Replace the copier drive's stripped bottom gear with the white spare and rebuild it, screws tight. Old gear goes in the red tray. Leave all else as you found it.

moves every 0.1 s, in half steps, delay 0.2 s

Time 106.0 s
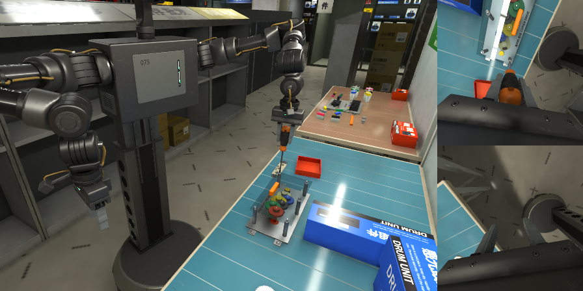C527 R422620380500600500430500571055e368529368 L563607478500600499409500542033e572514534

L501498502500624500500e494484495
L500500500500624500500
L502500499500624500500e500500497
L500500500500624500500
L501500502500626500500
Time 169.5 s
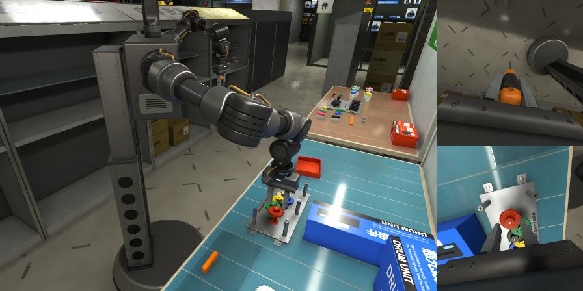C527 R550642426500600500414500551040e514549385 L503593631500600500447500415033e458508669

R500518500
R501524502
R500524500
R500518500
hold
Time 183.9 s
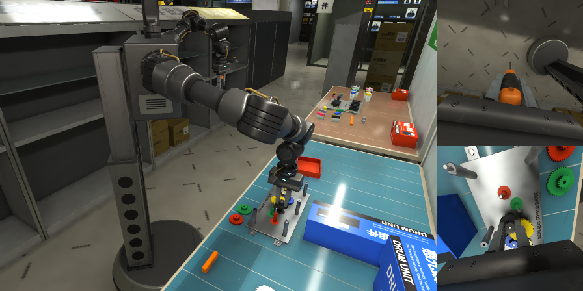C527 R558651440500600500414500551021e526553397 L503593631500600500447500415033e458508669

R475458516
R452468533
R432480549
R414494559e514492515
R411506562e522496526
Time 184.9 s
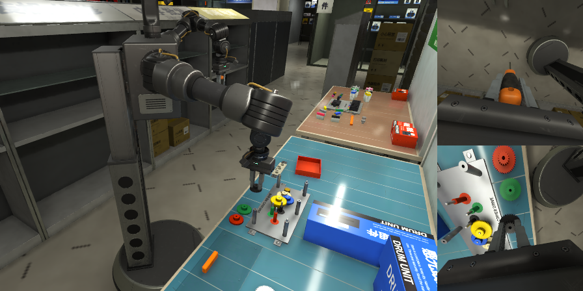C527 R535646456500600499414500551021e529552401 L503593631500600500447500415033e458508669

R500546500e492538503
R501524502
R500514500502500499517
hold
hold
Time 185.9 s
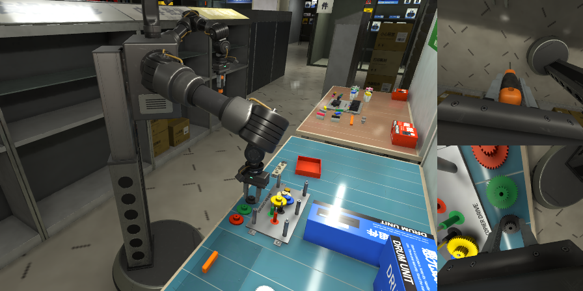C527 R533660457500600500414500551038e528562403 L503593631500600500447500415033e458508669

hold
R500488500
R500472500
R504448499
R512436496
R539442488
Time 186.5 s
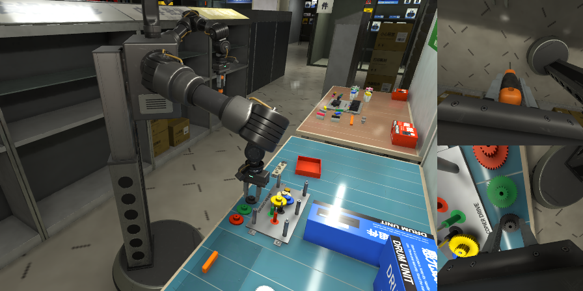C527 R533659457500600500414500551038e528561403 L503593631500600500447500415033e458508669

R568460477
R594480469
R604490465
R587500470
R558504477
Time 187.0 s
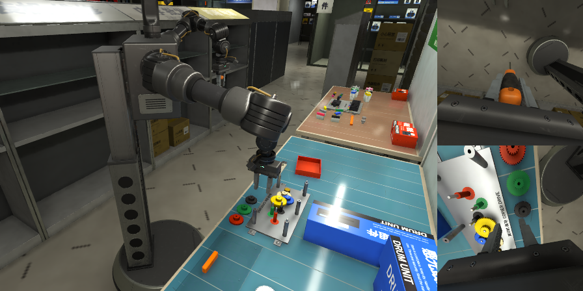C527 R542647454500600500414500551038e528553400 L503593631500600500447500415033e458508669

R526508485499500498500
R507508492
hold
hold
R500500500
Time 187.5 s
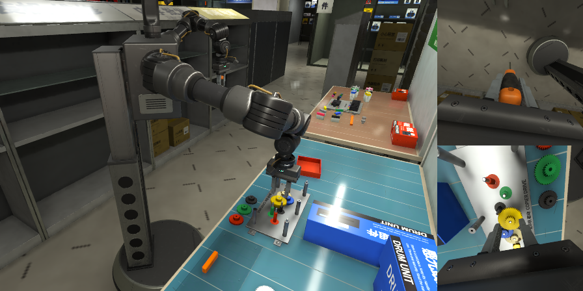C527 R558648448500600500414500551038e529553401 L503593631500600500447500415033e458508669

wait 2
R500504500
R500510500
R500520500e505502506
R501526502e504510509
R501524502e503512508
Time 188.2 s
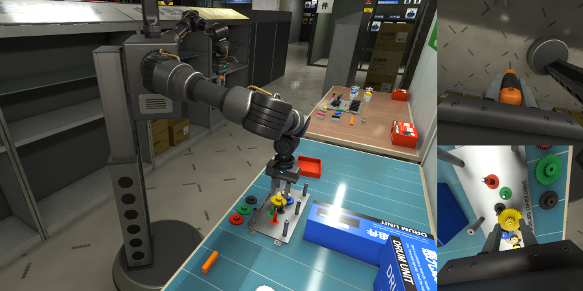C527 R557649448500600500414500551038e529553402 L503593631500600500447500415033e458508669

R500516500e501512504
R499508498e501502502
R500502500e501500502
hold
R500500500500500500462
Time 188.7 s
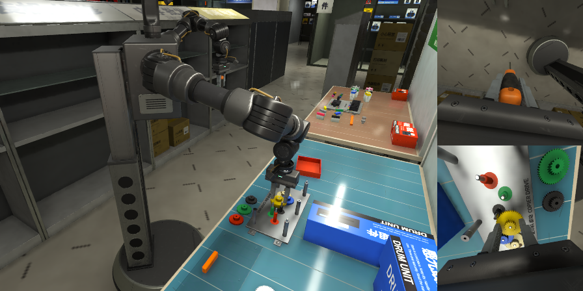C527 R558654448500600500414500551038e530555403 L503593631500600500447500415033e458508669

hold
hold
hold
hold
hold
hold
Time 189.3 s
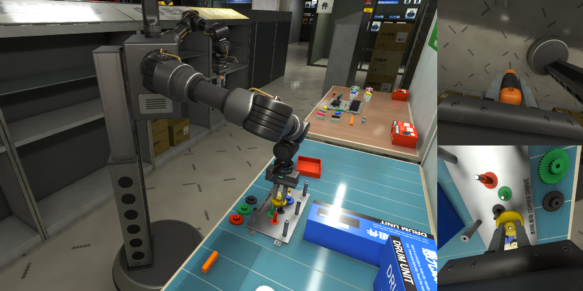C527 R558654448500600500414500551021e530555403 L503593631500600500447500415033e458508669

hold
R500492500
R500484500
R500468500
R497458502
R488454514
R475460534
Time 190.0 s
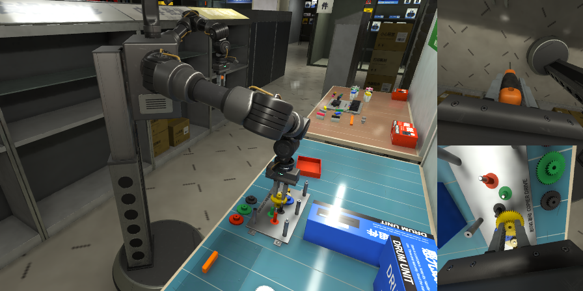C527 R558651448500600500414500551021e530553402 L503593631500600500447500415033e458508669

R457474562
R441490584e533492548
R433508590e540498563
R440522580e538506567
R458550557e523536550
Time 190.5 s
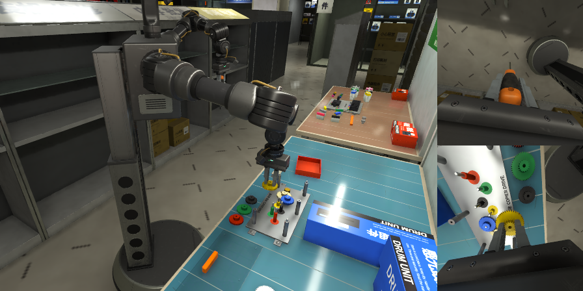C527 R548643461501600500414501551021e533550406 L503593631500600500447500415033e458508669

R477574530e509554536
R492574509
R498558501
R500534497
R500520500500500500517
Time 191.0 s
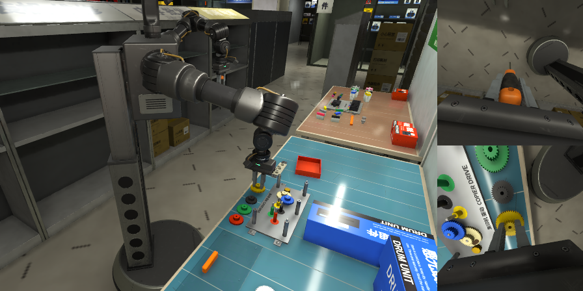C527 R541657471500600500414500551021e538558418 L503593631500600500447500415033e458508669

hold
hold
hold
hold
hold
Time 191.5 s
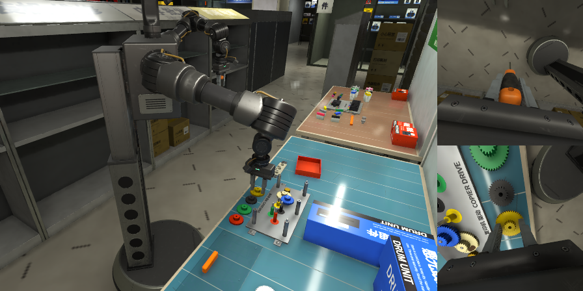C527 R541660471500600500414500551038e537561418 L503593631500600500447500415033e458508669

hold
hold
R500492500
R502482499
R505466496
R511456492
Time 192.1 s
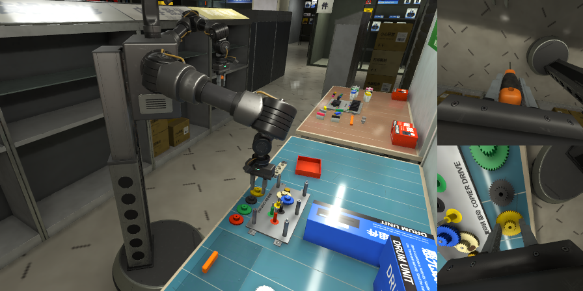C527 R541660471500600500414500551038e537561418 L503593631500600500447500415033e458508669

R527452480
R549458466
R573472450
R588486441
R589494438
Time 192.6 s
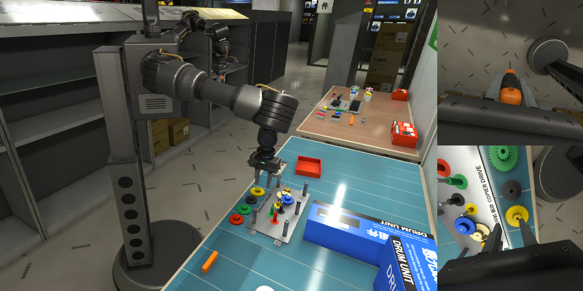C527 R546651467500600500414500551038e537554414 L503593631500600500447500415033e458508669

R576500445
R553504458
R533506470
R514506485
R504506495
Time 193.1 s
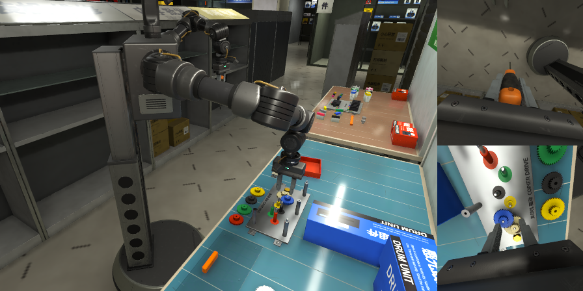C527 R565649454499600500414500551038e535551410 L503593631500600500447500415033e458508669

R499504498
hold
hold
hold
R500504500
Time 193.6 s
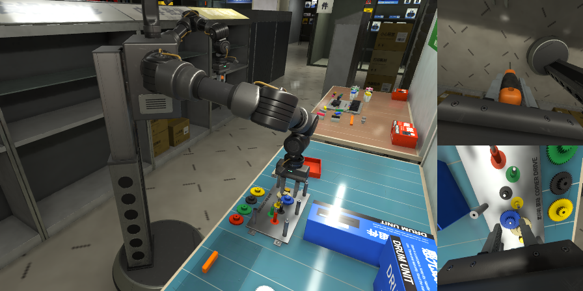C527 R567650452500600500414500551038e535552410 L503593631500600500447500415033e458508669

R500510500
R500520500
R500526500
R498524501
R500516503
R500508500
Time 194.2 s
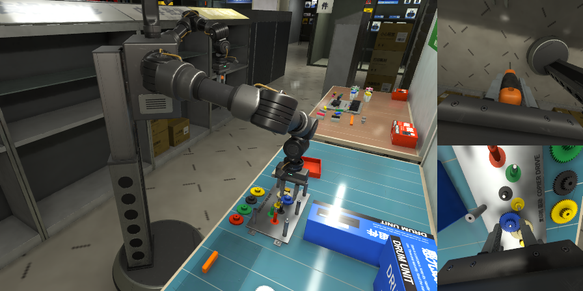C527 R567653452500600500414500551038e535554411 L503593631500600500447500415033e458508669

hold
hold
R500498500500500500462
hold
hold
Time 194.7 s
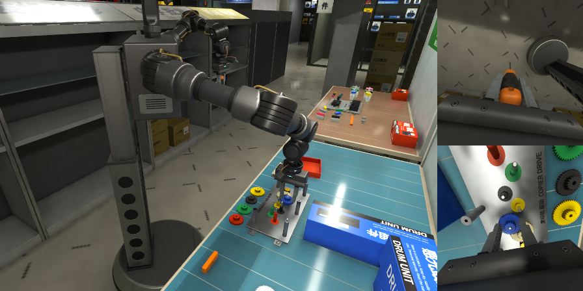C527 R567656452500600500414500551038e535555411 L503593631500600500447500415033e458508669

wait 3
R500496500
R500492500
R500480500e499484496
R500470500e502474496
R500456500
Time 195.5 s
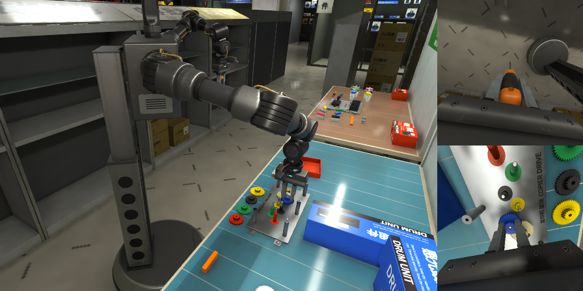C527 R567655452500600500414500551021e535555411 L503593631500600500447500415033e458508669

R498448501
R493444510
R485450524500500500500
R475462546
R465474566
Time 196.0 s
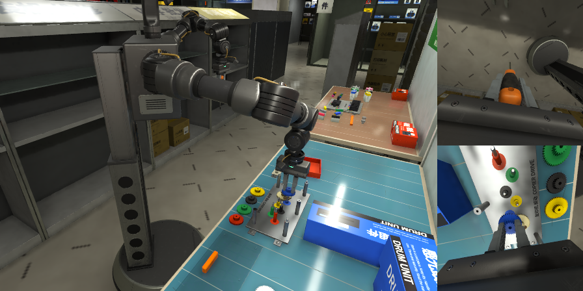C527 R567645453500600500414500551021e535548409 L503593631500600500447500415033e458508669

R453486588
R444496599
R446510598e532506573
R450524587e530502573
R464546565e522514563
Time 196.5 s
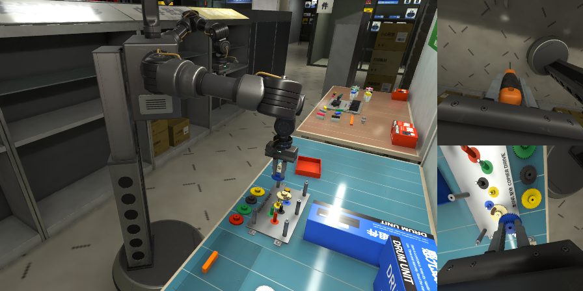C527 R558639469500600500414500551021e539546417 L503593631500600500447500415033e458508669

R474566545
R487576522
R496576508e494564512
R500560500
R499540498
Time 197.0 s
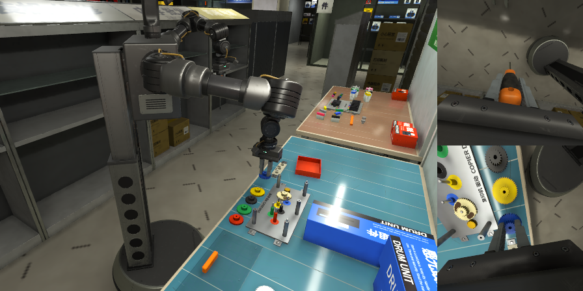C527 R549651484500600499414500551021e544552432 L503593631500600500447500415033e458508669

R500522500
R500512500500500500517
hold
hold
hold
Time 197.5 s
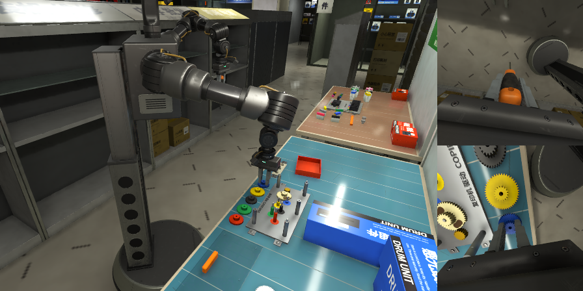C527 R549660484500600500414500551021e543560433 L503593631500600500447500415033e458508669

hold
hold
hold
hold
hold
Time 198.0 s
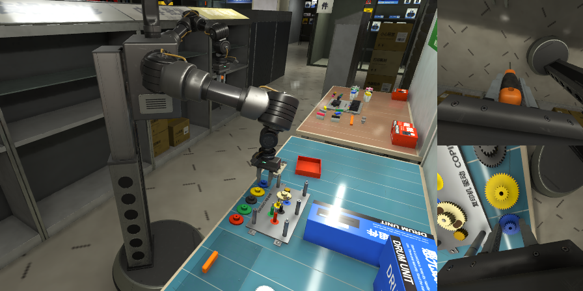C527 R549660484500600500414500551038e543560433 L503593631500600500447500415033e458508669

R500490500
R499478498
R500454500
R500438500
R505426494
R510430483500500500500
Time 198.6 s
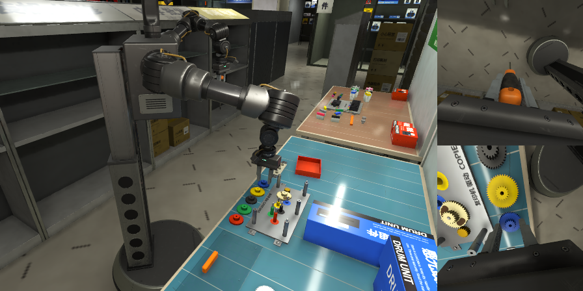C527 R549656484500600500414500551038e543558432 L503593631500600500447500415033e458508669

R528446461
R546466441
R562488419
R565502414
R555524424
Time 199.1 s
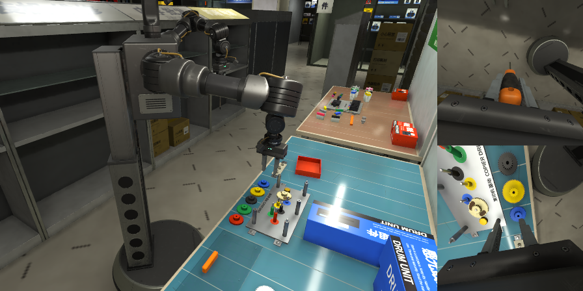C527 R554642478500600500414500551038e542548424 L503593631500600500447500415033e458508669

R541540444
R522548466e496518495
R510546483
R501532494
R498516497
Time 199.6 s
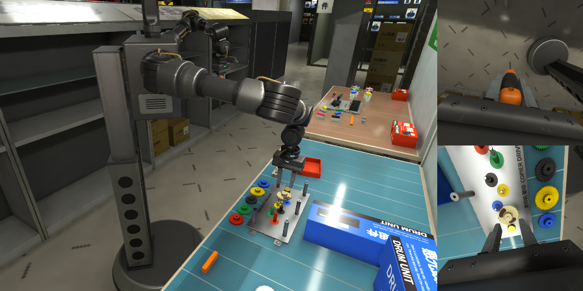C527 R566648462500600500414500551038e539550416 L503593631500600500447500415033e458508669

hold
hold
R498500501
hold
hold
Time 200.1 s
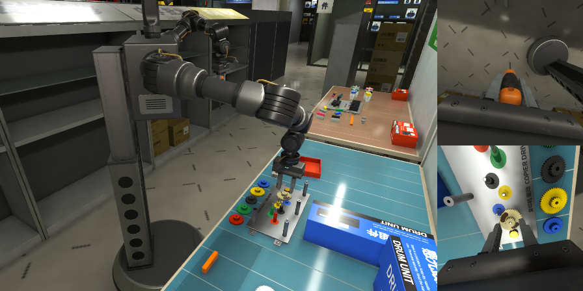C527 R566652461500600500414500551038e538552417 L503593631500600500447500415033e458508669

hold
R500504500
R500510500
R500520500
R501526502
R500524500
R500516500
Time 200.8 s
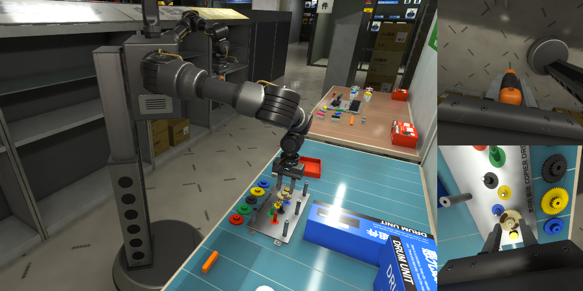C527 R566653461500600500414500551038e539553417 L503593631500600500447500415033e458508669

hold
hold
R500500500
R500500500500500500462
hold
hold
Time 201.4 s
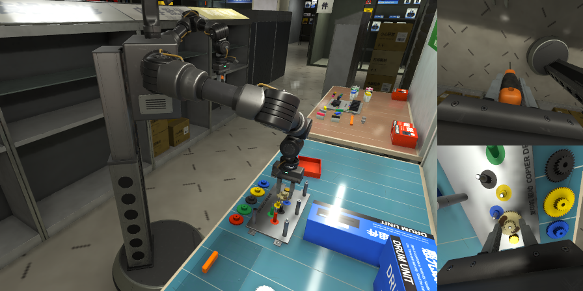C527 R566657461500600500414500551038e539555418 L503593631500600500447500415033e458508669

hold
hold
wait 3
R500494500
R500486500
R500468500
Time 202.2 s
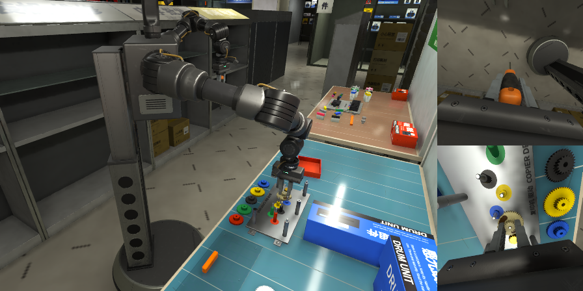C527 R566658461500600500414500551021e539555418 L503593631500600500447500415033e458508669

R500452500
R500432500
R497424500
R498432501
R500454500
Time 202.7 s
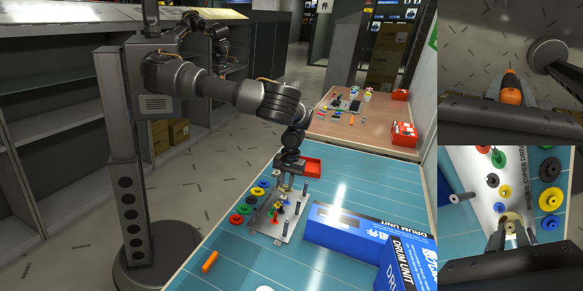C527 R566647461500600500414500551021e538550416 L503593631500600500447500415033e458508669

R500476500
hold
hold
hold
B501500502
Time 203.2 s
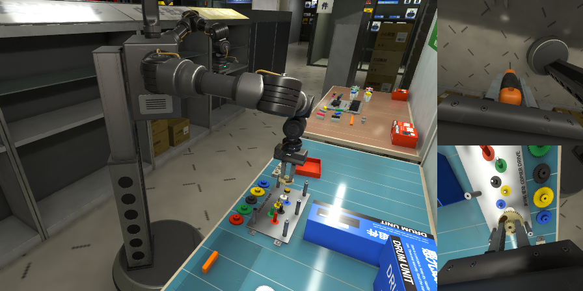C527 R566639461500600500414500551021e538544414 L503593631500600500447500415033e458508669

B505500511
B514500528
R502502503 B523501546
R506502508 L503504508 B528501557
L503504508497498500500 B528502558
L498500504 B524501549
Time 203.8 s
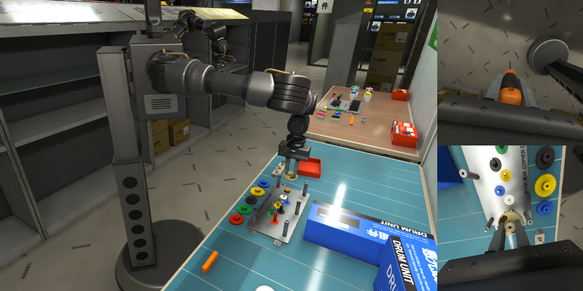C527 R572638468500600500412500547021e550544424 L500592635500600501451501413033e453508672

B516501532
R494496492
R496498488 L500494490503502500500
L501496492
hold
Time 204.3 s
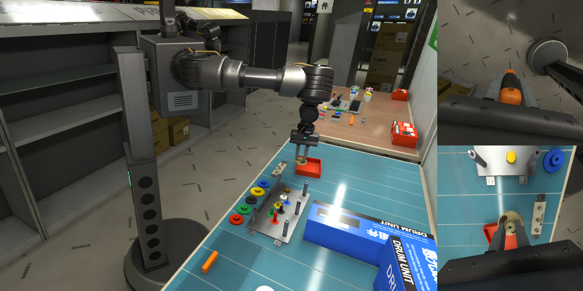C527 R589639498500600499405500532021e572544446 L491593651500600499467499406033e439509678

hold
hold
hold
hold
hold
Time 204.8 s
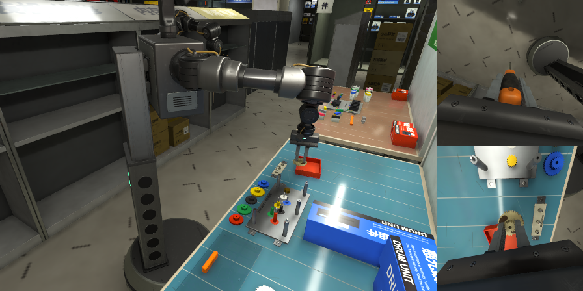C527 R589639497500600500405500532021e571544445 L492593650500600500466500406033e440508677

hold
hold
R507500510500502500500
R518502521500506500500
R537504542500512500500
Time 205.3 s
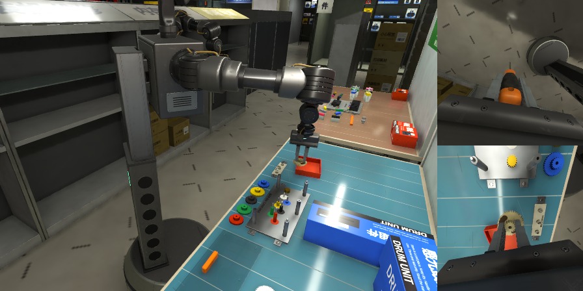C527 R589639497500600500405500532021e571544445 L492593649500600500466500406033e440508677

R553506560500518500500
R566508578500520500500
R567512580500522500500
R556514568500518497500
R540514547500514497500
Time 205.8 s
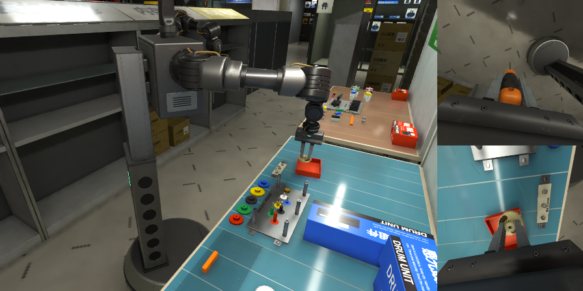C527 R599640507499600500409499542021e574546459 L492593649500600500466500406033e440508677

R522514523
R510510510
R503506500
hold
hold
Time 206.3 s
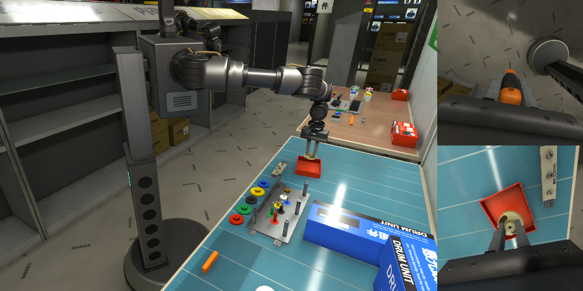C527 R608643518500600500414500551021e574549474 L492593649500600500466500406033e440508677

hold
R500506500
R500516500
R498532501
R500544500
R499554498
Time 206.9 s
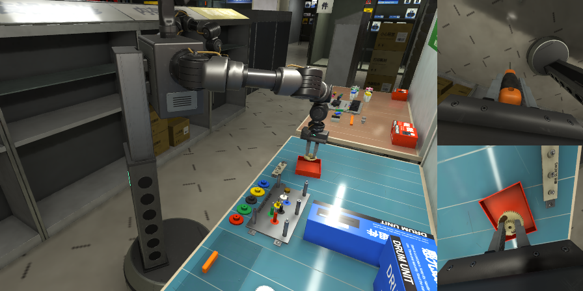C527 R608644518500600500414500551021e574550474 L492593649500600500466500406033e440508677

R499554498
R498546501
R500532500
R500518500
R500510500500502500517
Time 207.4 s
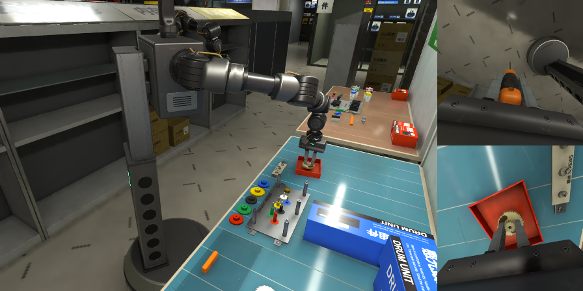C527 R608656518500600500414500551021e573558478 L492593649500600500466500406033e440508677

hold
hold
hold
hold
hold
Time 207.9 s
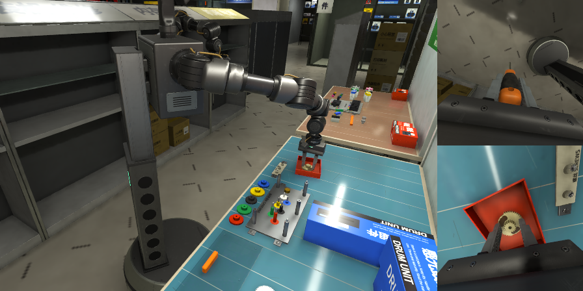C527 R608659518500600500414500551038e572560479 L492593649500600500466500406033e440508677

R499484498
R500472500
R502462499
R500464500
R500476500
hold
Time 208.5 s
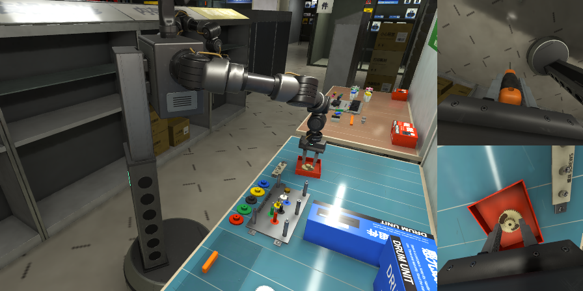C527 R608655518500600500414500551038e573557477 L492593649500600500466500406033e440508677

hold
hold
B498500495
R499498498 B490500481
R499498496 B481501462
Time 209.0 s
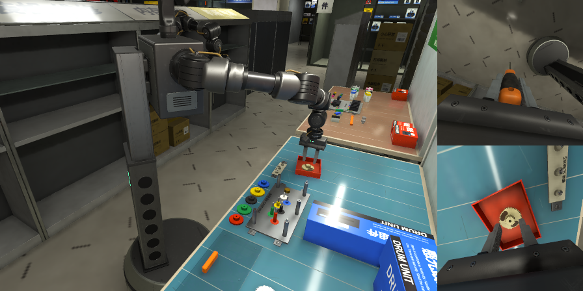C527 R608652518500600500414500551038e573555476 L492593649500600500466500406033e440508677

L500496493 B473501450
R497498490 B471501448
B473501454
B480500464
R502500509 B490500483
